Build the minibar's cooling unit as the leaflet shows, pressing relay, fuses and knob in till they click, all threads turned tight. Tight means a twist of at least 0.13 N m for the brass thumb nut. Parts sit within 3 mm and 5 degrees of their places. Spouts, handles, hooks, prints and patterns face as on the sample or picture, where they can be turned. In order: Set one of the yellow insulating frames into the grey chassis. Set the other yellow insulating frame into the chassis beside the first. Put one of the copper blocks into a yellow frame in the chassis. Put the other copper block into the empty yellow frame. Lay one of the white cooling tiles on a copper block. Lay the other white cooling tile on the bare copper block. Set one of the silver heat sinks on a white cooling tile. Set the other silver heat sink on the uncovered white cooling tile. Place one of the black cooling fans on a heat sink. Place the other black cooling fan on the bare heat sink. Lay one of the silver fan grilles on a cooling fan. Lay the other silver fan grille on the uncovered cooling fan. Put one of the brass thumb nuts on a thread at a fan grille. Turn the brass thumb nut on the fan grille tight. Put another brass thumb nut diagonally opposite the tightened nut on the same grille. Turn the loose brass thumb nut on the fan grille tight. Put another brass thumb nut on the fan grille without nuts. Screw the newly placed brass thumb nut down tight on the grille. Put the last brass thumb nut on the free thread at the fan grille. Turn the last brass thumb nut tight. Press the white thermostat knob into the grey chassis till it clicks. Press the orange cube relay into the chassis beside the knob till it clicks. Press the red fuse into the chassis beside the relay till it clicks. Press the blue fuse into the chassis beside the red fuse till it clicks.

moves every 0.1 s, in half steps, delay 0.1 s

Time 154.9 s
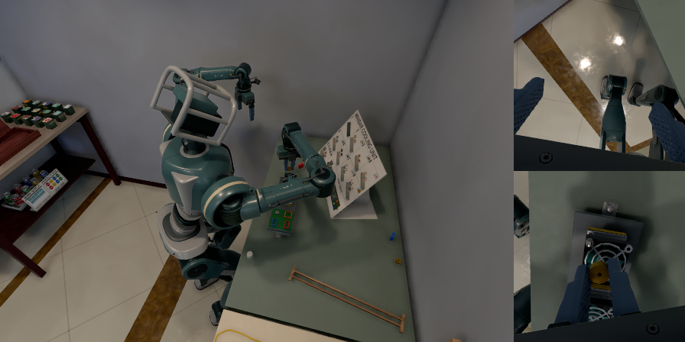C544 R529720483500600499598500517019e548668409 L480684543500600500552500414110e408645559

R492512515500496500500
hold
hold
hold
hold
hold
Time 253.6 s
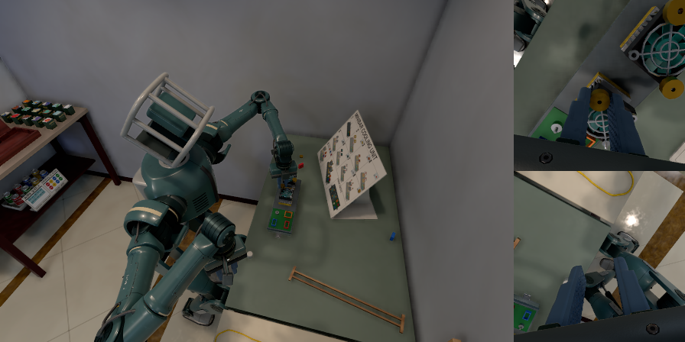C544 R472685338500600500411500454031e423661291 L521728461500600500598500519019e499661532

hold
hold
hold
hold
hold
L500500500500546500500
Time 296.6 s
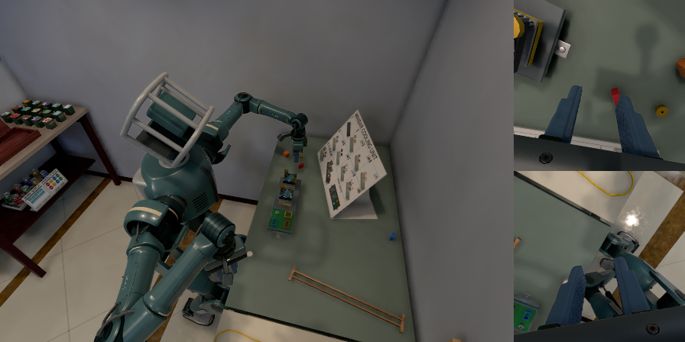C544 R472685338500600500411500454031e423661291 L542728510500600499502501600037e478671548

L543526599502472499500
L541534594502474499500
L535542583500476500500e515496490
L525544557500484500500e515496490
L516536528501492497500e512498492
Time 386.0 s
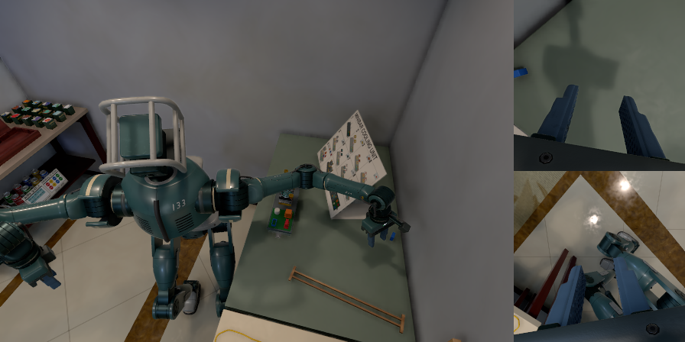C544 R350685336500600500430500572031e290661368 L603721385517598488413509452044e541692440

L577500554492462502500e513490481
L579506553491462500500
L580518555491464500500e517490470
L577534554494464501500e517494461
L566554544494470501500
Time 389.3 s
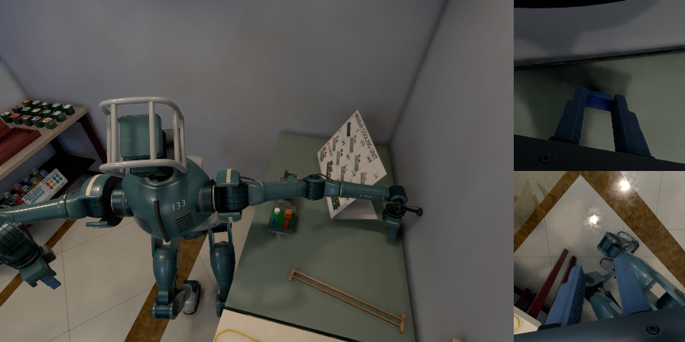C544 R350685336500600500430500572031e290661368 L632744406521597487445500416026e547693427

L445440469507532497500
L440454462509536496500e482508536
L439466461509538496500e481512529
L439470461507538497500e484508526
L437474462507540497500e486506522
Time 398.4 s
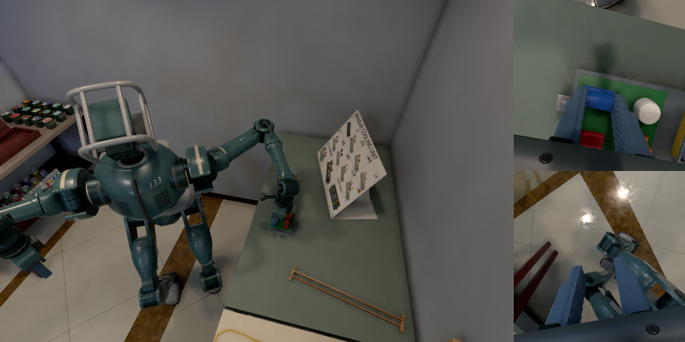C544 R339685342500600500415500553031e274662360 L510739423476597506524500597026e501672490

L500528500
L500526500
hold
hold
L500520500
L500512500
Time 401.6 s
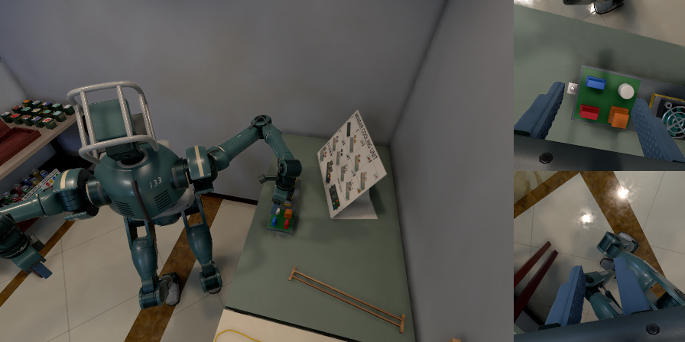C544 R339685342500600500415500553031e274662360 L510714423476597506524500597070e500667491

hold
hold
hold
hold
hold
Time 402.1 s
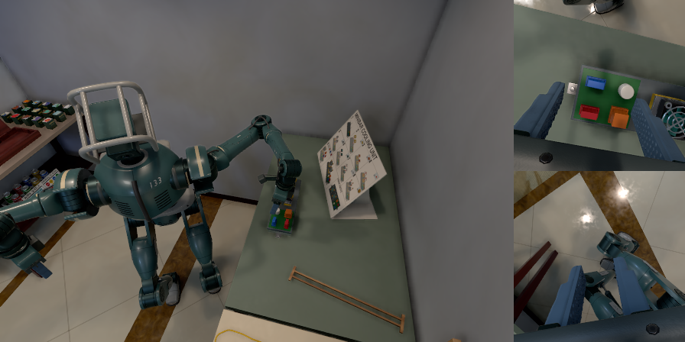C544 R339685342500600500415500553031e274662360 L510714423476597506524500597070e500667491

done
